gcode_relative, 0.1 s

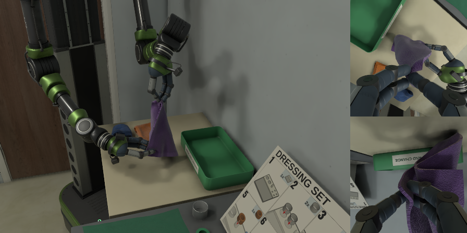R 536 -66 927, 51 82 -26, -85 53 0, 0, tips 0 -6 146, 12 6 148, -12 6 147. L 518 -3 1112, 0 0 -100, 8 -100 0, 0, tips 0 8 145, 12 -6 146, -12 -5 146. Base. Camera 1216 -578 1564, -63 59 -50, 67 74 2

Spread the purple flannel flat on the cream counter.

T1 G91 G1 X7.8 Y3.7 Z8.6 A-3.9 B-2.2 C5.5 S0.0
T2 G91 G1 X0.6 Y4.9 Z-1.0
